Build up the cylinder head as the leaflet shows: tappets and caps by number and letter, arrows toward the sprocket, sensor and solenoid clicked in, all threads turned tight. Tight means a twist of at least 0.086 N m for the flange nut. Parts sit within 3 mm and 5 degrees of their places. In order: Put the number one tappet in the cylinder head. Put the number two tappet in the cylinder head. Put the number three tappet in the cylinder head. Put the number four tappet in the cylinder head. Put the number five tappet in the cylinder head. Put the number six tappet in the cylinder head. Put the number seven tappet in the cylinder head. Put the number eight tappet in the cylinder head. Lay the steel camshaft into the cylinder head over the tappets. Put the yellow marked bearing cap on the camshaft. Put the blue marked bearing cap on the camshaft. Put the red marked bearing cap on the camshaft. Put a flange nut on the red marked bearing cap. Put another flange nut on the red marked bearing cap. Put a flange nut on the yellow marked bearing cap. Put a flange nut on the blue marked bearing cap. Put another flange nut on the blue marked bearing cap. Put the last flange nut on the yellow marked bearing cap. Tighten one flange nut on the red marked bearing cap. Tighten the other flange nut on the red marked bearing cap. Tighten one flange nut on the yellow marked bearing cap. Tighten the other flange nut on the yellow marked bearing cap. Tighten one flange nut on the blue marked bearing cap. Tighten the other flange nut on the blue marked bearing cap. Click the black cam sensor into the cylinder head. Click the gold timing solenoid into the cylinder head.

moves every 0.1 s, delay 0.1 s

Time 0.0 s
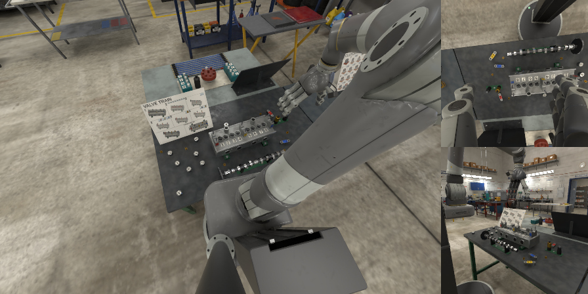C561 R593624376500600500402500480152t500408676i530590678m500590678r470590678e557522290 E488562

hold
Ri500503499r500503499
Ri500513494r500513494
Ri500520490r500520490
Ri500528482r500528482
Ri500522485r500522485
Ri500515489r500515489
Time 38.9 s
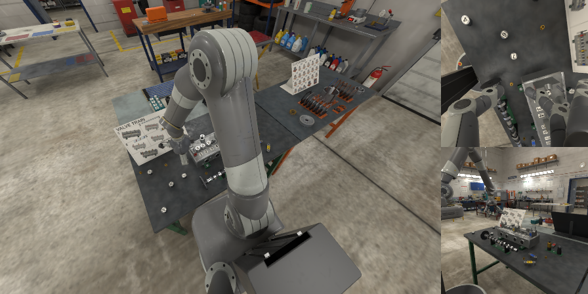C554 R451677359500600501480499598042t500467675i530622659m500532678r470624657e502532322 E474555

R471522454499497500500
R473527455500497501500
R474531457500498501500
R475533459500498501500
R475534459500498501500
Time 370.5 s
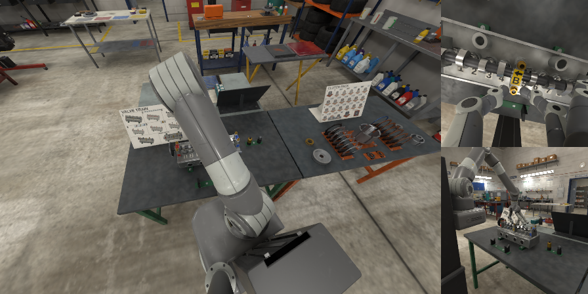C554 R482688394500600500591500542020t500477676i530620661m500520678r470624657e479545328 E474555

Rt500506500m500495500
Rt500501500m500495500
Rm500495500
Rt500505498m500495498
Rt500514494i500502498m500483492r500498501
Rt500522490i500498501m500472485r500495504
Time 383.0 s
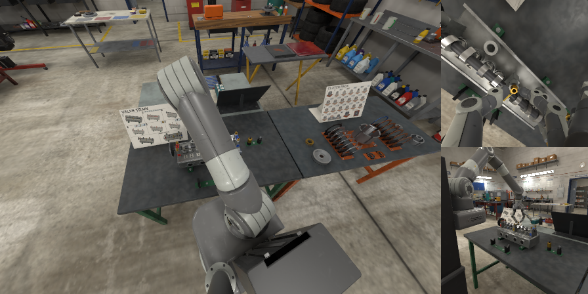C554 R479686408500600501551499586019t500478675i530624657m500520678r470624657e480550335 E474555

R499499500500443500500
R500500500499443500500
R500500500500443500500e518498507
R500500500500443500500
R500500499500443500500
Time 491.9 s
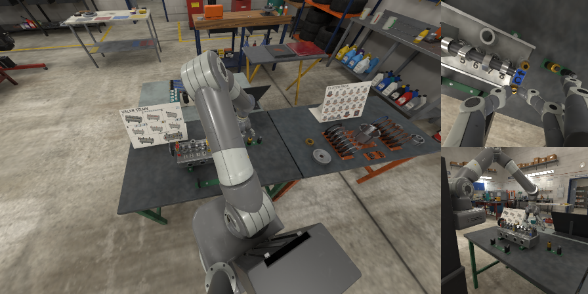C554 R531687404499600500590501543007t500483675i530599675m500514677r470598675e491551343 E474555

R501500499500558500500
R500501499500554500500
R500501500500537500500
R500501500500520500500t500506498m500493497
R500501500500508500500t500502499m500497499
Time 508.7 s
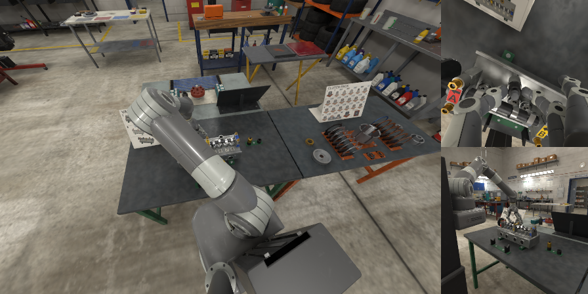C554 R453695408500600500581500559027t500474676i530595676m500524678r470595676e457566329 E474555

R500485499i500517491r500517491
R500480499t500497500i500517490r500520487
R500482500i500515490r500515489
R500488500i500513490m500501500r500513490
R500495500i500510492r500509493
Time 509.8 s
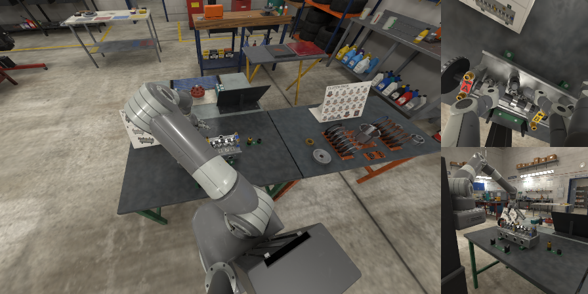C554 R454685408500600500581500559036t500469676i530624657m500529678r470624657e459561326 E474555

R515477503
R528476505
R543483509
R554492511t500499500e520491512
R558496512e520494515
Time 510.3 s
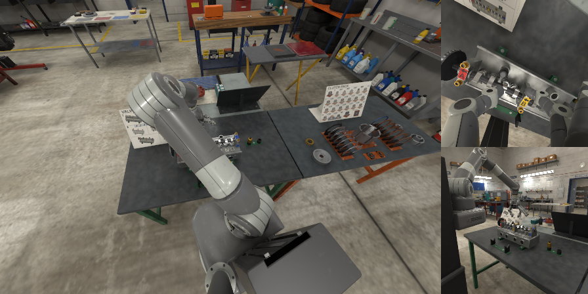C554 R466675411500600501581500559042t500466676i530624657m500531678r470624657e466554326 E474555

R559496511
R559495511
R558496511
R558497512
R558499512
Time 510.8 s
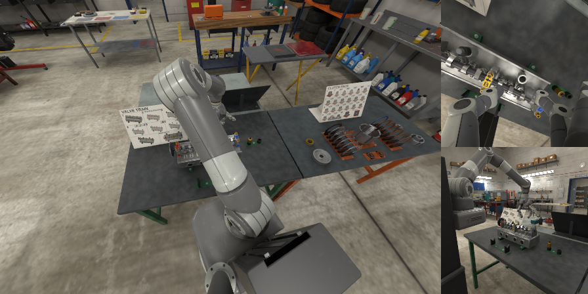C554 R498673417500600500581500559042t500466676i530624657m500532678r470624657e479551336 E474555

R558503511
R557508511
R555514511e523514524
R554520511
R551527510
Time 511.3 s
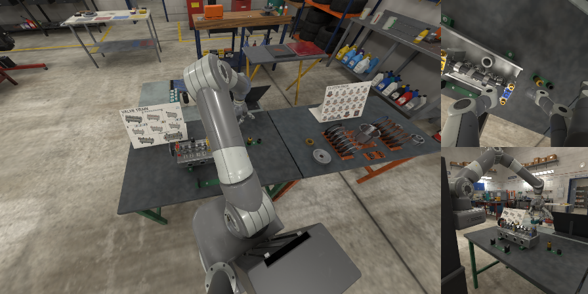C554 R530676423500600500581501559043t500466676i530624657m500532678r470624657e493555348 E474555

R548533509
R542539508
R536543508
R524542505
R513538503
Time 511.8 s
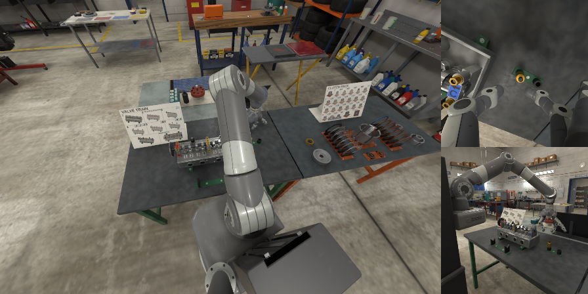C554 R555695428500600499581501559043t500466676i530624657m500532678r470624657e509569363 E474555

R505527501
R501516500
R500507501
hold
R499500500
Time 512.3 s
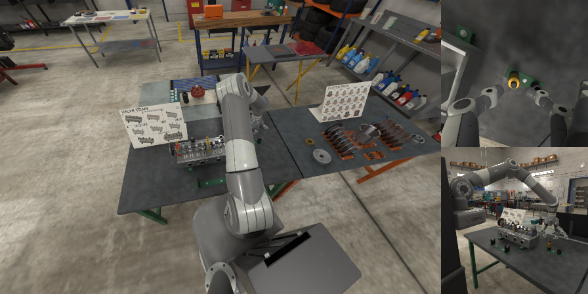C554 R559708429500600500581500559043t500466676i530624657m500532678r470624657e513578367 E474555

hold
hold
hold
R499508500
R499516500
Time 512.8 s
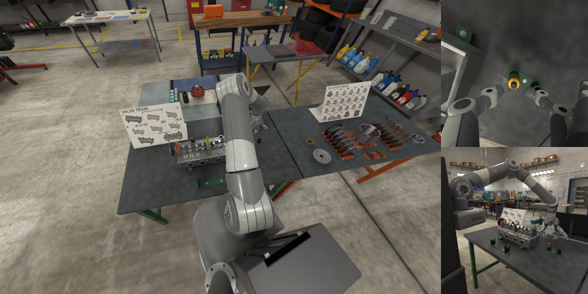C554 R559709429500600500581500559043t500466676i530624657m500532678r470624657e512578367 E474555

R500520500
R500520500
R500518499
R500514499e498511504
R499508500e497505501
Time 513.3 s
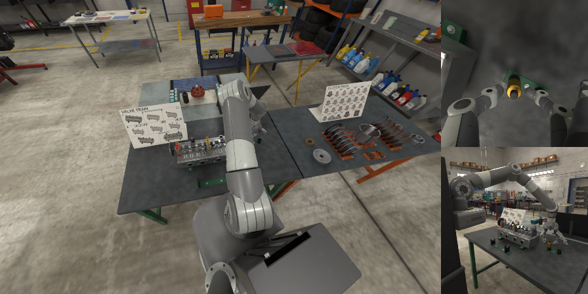C554 R559719429500600500581500559043t500466676i530624657m500532678r470624657e514584370 E474555

R499502500e499501500
hold
Rt500504500m500496500
Rt500512500m500488500
hold
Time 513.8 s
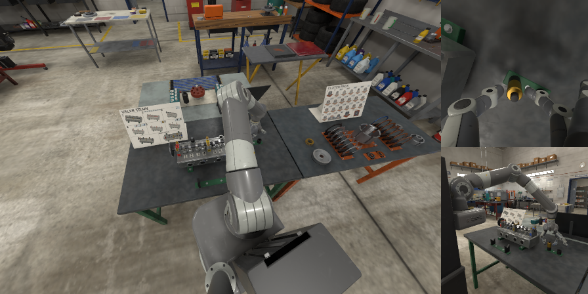C554 R558720429500600500581500559039t500467676i530624657m500530678r470624657e513586370 E474555

Rt500503499m500495499r500499501
Rt500508497i500495504m500485494r500495505
Rt500517493i500493506m500473488r500493506
Rt500522491i500493506m500468485r500493506
Ri500492506r500492506
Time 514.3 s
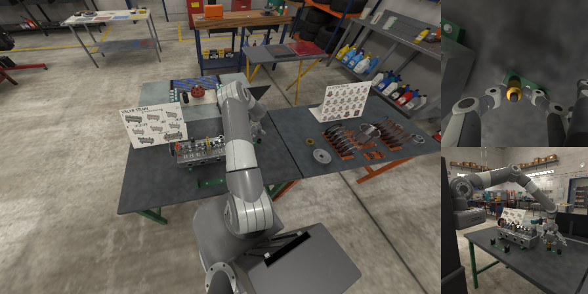C554 R558721429500600500581500559026t500474675i530620661m500523677r470619662e513586370 E474555

Rt500523491i500492506m500467485r500492506
Ri500492506r500492506
Ri500492505r500492505
Ri500492505r500492505
Ri500493504r500494504
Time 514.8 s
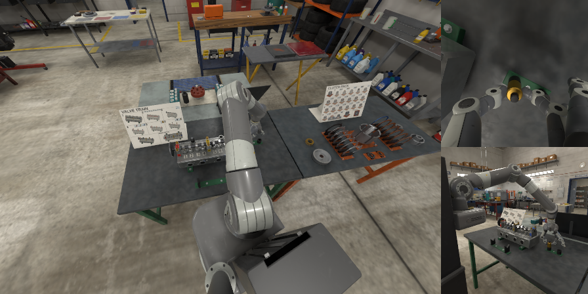C554 R558721429500600500581500559025t500475675i530608670m500523677r470608670e513586370 E474555

R500498500i500493504r500493504
hold
Ri500495502r500498501
Ri500496502r500498501
hold
Ri500496502
R500496500
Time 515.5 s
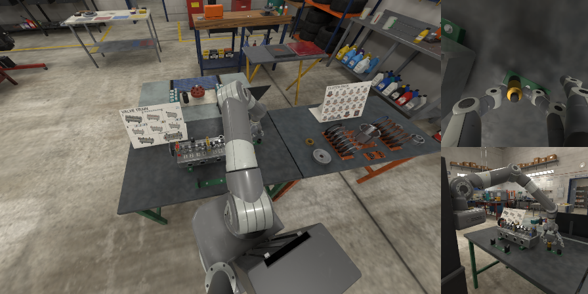C554 R558720429500600500581500559025t500475675i530598675m500523677r470600674e513586370 E474555

R500490500
R500484500
R500481499
R498476499
R495469499
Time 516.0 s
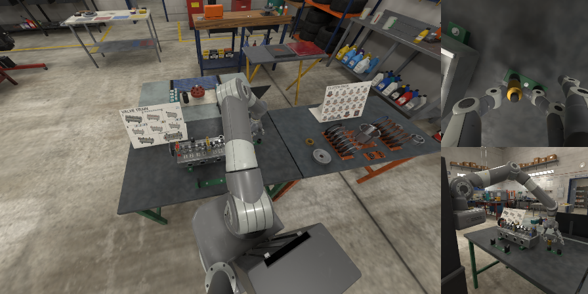C554 R558714429500600500581500559025t500475675i530595677m500523677r470599675e512581369 E474555

R487461497
R478454495
R470450494
R468450494
R466452493
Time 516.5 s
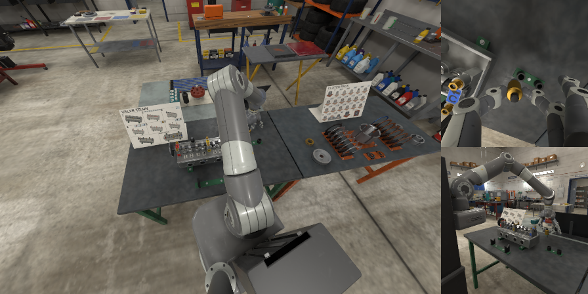C554 R549692427500600501581499559025t500475675i530595677m500523677r470599675e505565359 E474555

R464453493
R458463492e475480474
R450477490
R445495489
R446510490
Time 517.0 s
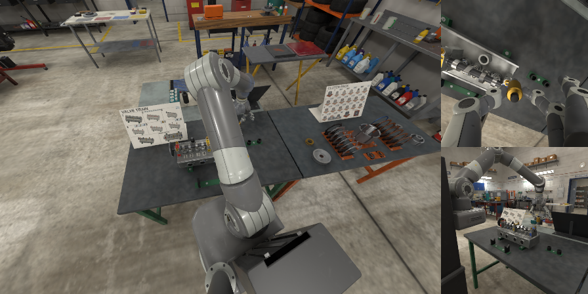C554 R527671423500600501581499559025t500475675i530595677m500523677r470599675e492552344 E474555

R453520490
R462523492
R474520495
R487515498
R496509499
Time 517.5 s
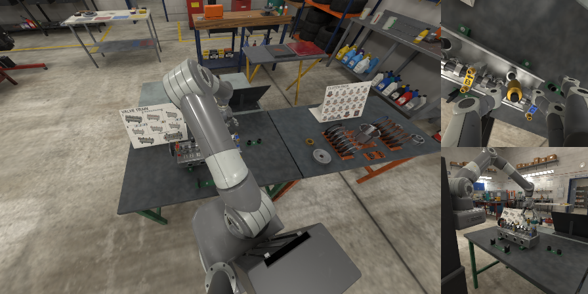C554 R504680418500600500581500559025t500475675i530595677m500523677r470599675e481555340 E474555

R500504500
hold
hold
hold
hold
R499504500
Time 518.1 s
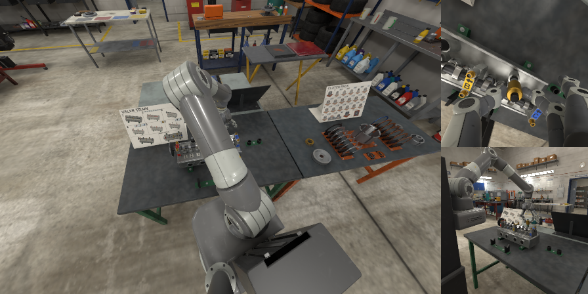C554 R503683418500600500581500559025t500475675i530595677m500523677r470599675e480556341 E474555

R498508500
R499510500
R500510500
R501513500
R500515500
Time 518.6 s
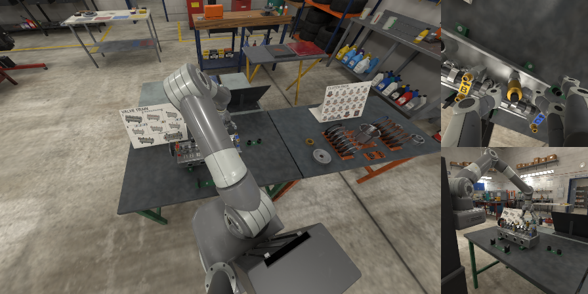C554 R503688418500600500581500559025t500475675i530595677m500523677r470599675e479558343 E474555

R500514499
R500510499
R500508499
R500510500
R500510500
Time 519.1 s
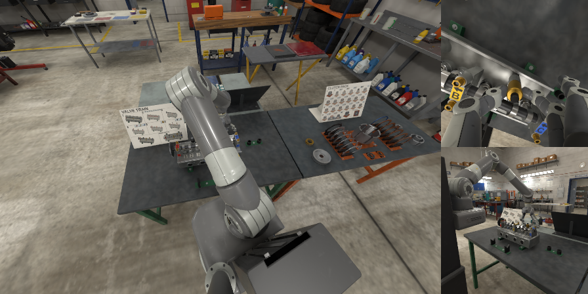C554 R502693419500600501581500559025t500475675i530595677m500523677r470599675e479561346 E474555

hold
hold
R500505500
R500502500
R500498500
R500496500
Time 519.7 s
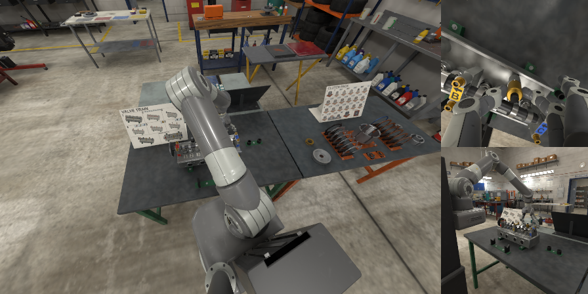C554 R502693418500600501581500559025t500475675i530595677m500523677r470599675e479561346 E474555

R500496500
hold
R500496500
hold
R500497500t500517494m500474489r500499500
R500498500t500506498m500491497
R500499500t500499500m500501500r500501500
R500500499t500498500m500502500r500501500
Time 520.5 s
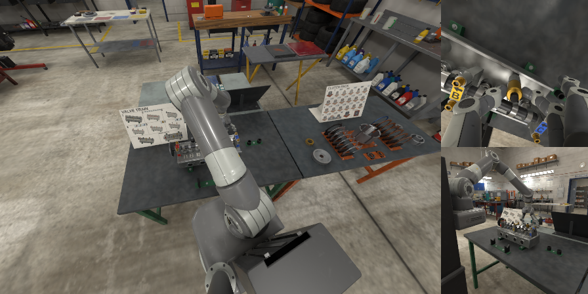C554 R503693418500600500581500559027t500473675i530595677m500524677r470599675e479561345 E474555

R500499499t500497500m500503500
R500496500t500496500m500503500
R500492500t500495500i500515492m500505500r500512493
R500484499i500522487r500514491
R500478499i500522486r500513492e499490490
R500480500i500515490r500509493e498492492
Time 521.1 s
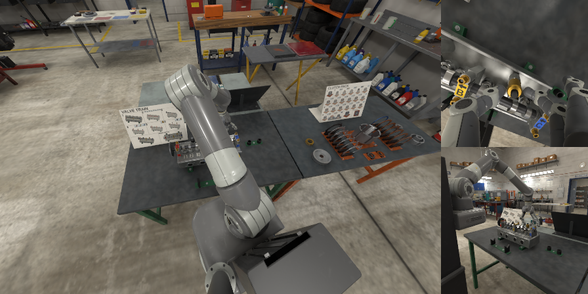C554 R503689418500600501581500559038t500468675i530606671m500530678r470608670e480558343 E474555

R500487500i500510492r500511492
R500494500i500506495r500510492
Ri500503497r500508493
Ri500504496
hold
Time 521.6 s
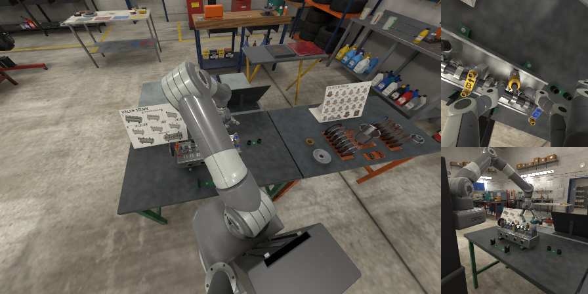C554 R502682418500600500581500559040t500467675i530622660m500531678r470623659e479556341 E474555

Ri500504496
hold
R500501500i500505496
hold
Ri500503497
hold
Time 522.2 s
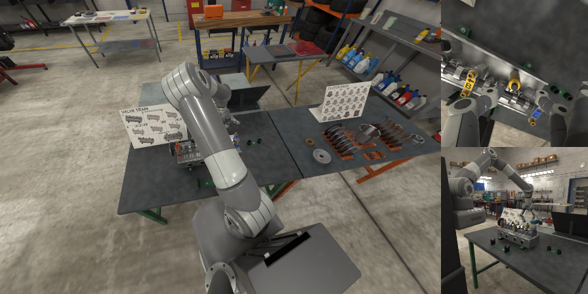C554 R503683418500600500581500559040t500467675i530625657m500531678r470624657e479556341 E474555

hold
R500494500
R500486500
R501474497
R502464492t500495500m500505500
R503461484t500487500m500513500
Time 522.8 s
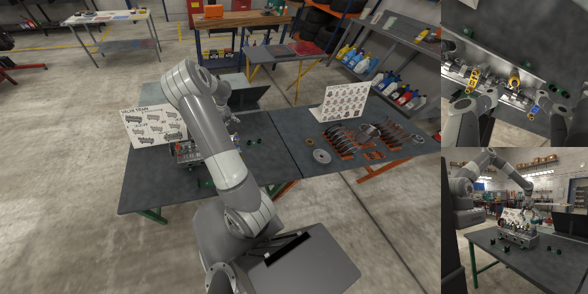C554 R503677417500600500581500559040t500467675i530625656m500531678r470624657e480552338 E474555

R504463476t500481500m500519500
R505471474
R505480476
R503488483t500495500
R502494490
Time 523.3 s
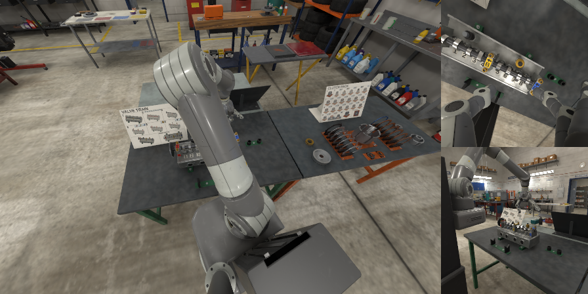C554 R505659406500600501581500559076t500450676i530625656m500549678r470624657e485539323 E474555

R501498495
hold
R500500500
hold
hold
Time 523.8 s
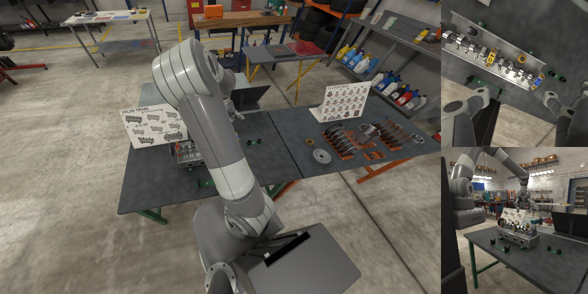C554 R505657403500600500581500559079t500448676i530625656m500550678r470624657e486537321 E474555

hold
hold
hold
hold
hold
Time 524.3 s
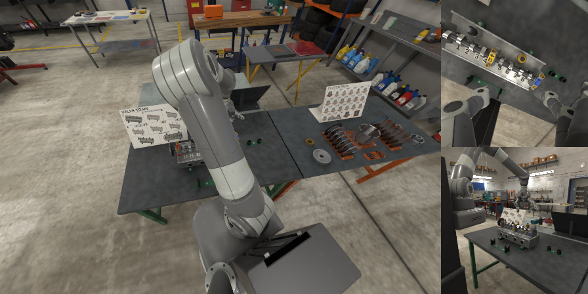C554 R505657403500600500581500559079t500448676i530625656m500550678r470624657e486537321 E474555

hold
hold
hold
hold
hold
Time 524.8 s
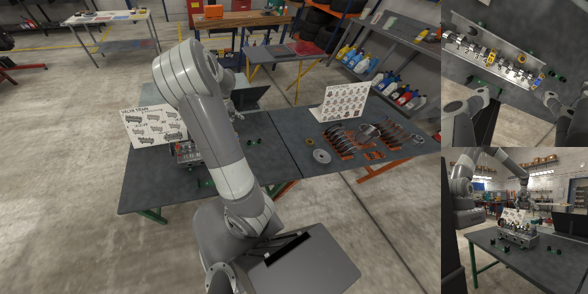C554 R505657403500600500581500559079t500448676i530625656m500550678r470624657e486537321 E474555

done
